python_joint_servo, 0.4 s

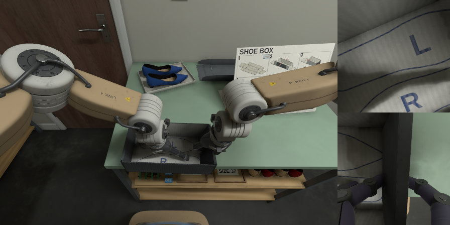R joints 91 17 -112 111 -67 -18 -85, 357 -141 835, 18 5 -98, -5 -100 -6, 22, tips 0 -20 145, 0 19 144. L joints 90 -7 -123 89 -53 -15 -107, 381 24 796, 25 -10 -96, -37 -93 0, 126, tips 0 102 126, 0 -103 128. Torso joints 506. Base. Head 0 50. Camera 96 -1 1372, 64 0 -77, 0 -100 0
right.servo_j([1.594, 0.298, -1.951, 1.932, -1.170, -0.310, -1.485])
right.gripper.move(0.022)
right.move_thumb(0.000, -0.020, 0.145)
right.move_index(0.000, 0.019, 0.144)
left.servo_j([1.579, -0.122, -2.143, 1.547, -0.926, -0.259, -1.862])
left.gripper.move(0.126)
left.move_thumb(0.000, 0.102, 0.126)
left.move_index(0.000, -0.103, 0.128)
torso.move(0.506)
base.move(0.000, 0.000, 0.000)
head.move(0.001, 0.871)

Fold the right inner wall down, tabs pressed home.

right.servo_j([1.520, 0.606, -1.922, 2.048, -0.908, -0.366, -1.747])
right.gripper.move(0.000)
right.move_thumb(0.000, -0.001, 0.137)
right.move_index(0.000, -0.001, 0.137)
left.servo_j([1.561, -0.130, -2.159, 1.532, -0.918, -0.264, -1.876])
left.move_thumb(0.000, 0.096, 0.131)
left.move_index(0.000, -0.093, 0.135)
head.move(-0.001, 0.871)
